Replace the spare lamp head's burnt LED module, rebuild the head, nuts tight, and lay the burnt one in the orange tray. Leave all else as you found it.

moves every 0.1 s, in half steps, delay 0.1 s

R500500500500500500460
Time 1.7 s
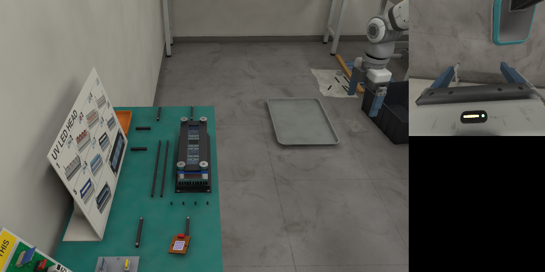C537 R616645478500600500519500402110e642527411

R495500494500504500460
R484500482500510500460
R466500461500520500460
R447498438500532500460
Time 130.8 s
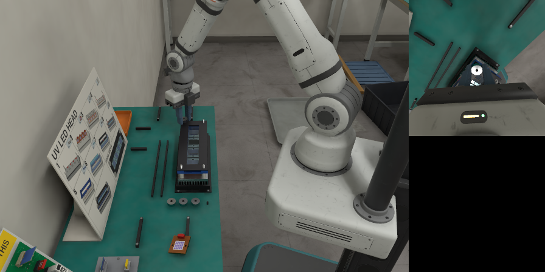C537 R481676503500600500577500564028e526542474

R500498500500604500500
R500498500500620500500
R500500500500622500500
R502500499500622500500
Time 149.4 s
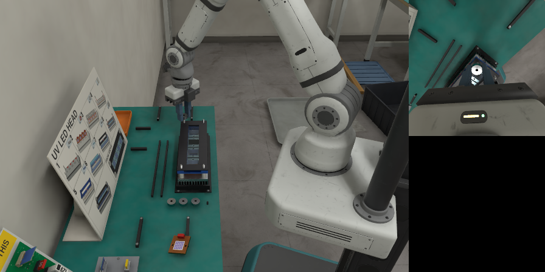C537 R482672502500600500573500569023e529539471

R521494405500548500500
R529498380500564500500
R533498366500576500500
R535498359500580500500
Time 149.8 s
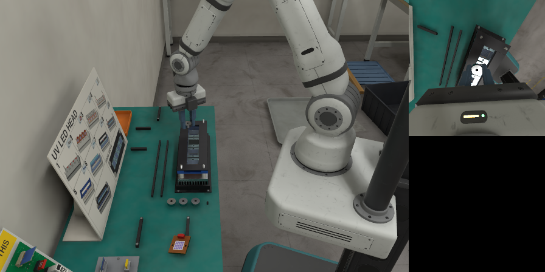C537 R486670484500600501591500541023e532534461

R535500357498582501500
R533500358498582501500
R533500361497582500500
R532500372497582500500
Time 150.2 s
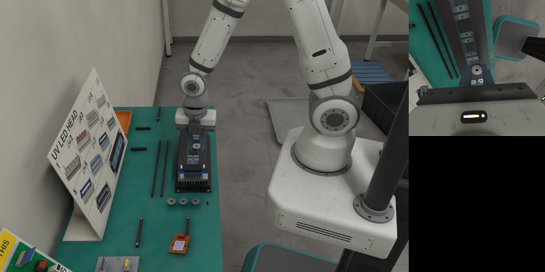C537 R493670458499600501599501490023e537529446

R528502389497584500500
R520508419500584500500
R509518450500582500500
R505538478497582500500
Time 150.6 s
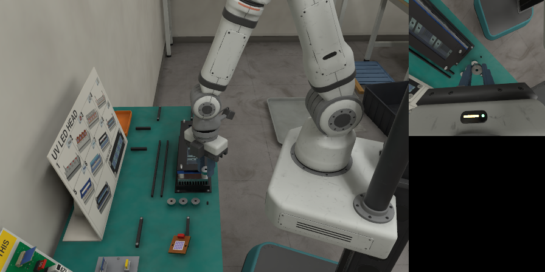C537 R500670431500600501571501430023e539528435

R502554493497580500500
R500560500500570500500
R499558498501558502500
R500544500501542502500
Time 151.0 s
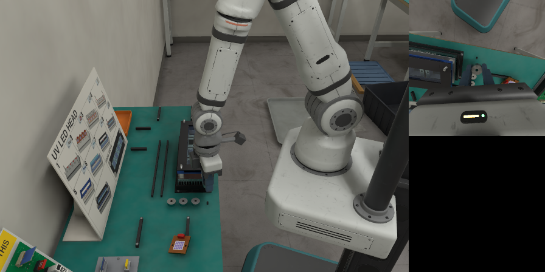C537 R501680429500600500522500402023e528533432

R500526500500526500500
R500510500
R500504500500504500500
hold
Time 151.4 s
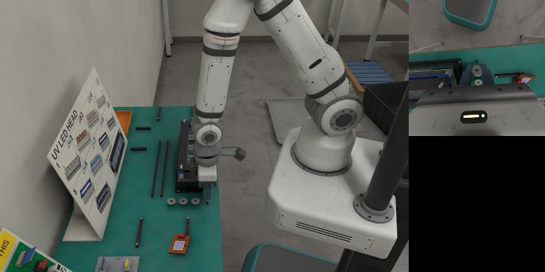C537 R501687428500600500501500400023e521538431

hold
hold
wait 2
R501510502
R501524502
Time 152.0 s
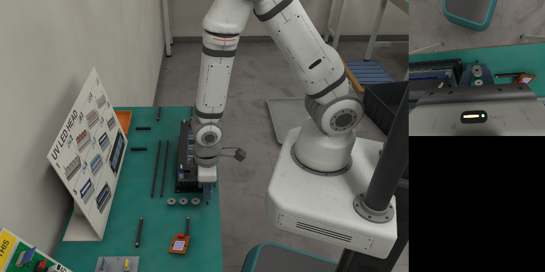C537 R501687428500600500500500400023e521538431

R500536500
R500540500
R500534500
R500524500
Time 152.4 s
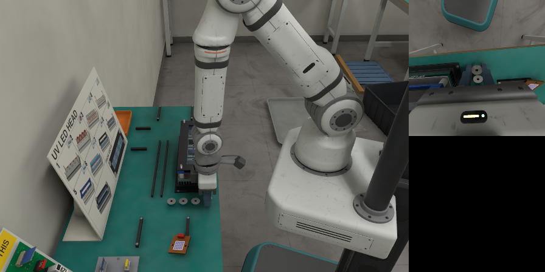C537 R501695429500600500500500400023e514544430

R500512500
hold
hold
R500500500500500500527
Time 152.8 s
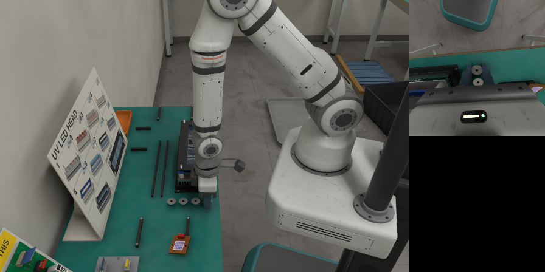C537 R501697429500600500500500400023e511546430

hold
R500498500
R500494500
R500484500
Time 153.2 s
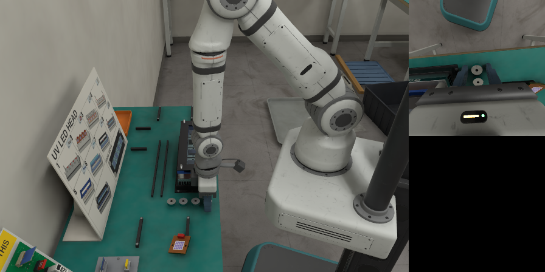C537 R501697429500600500500500400047e511546430

R500470500
R500444500
R500420500500502500500
R502408499500510500500
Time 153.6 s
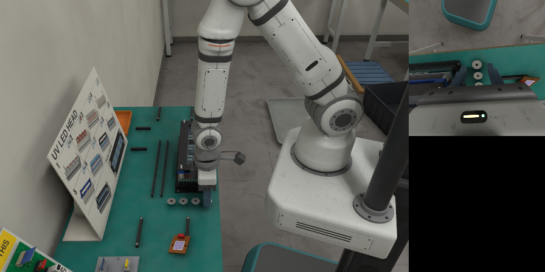C537 R500688429500600500500500400050e518541431

R500412500500522500500
R498434504500542500500
R498458507500560500500
R498480513500570500500
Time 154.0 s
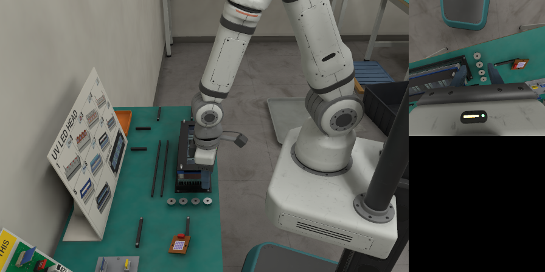C537 R501673429500600500483500401050e536529433

R496494517500570500500
R497500515500552500500
R498502510500532500500
R498500504500516500500
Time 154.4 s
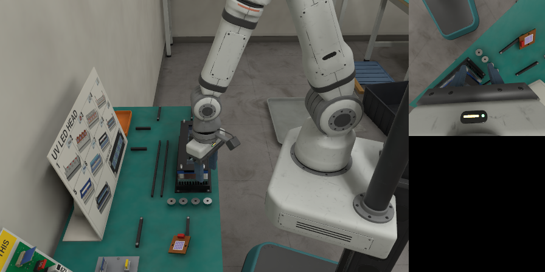C537 R500670432500600500441500419050e539528435

hold
hold
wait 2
R499500514500508500540
R493500532500518500540
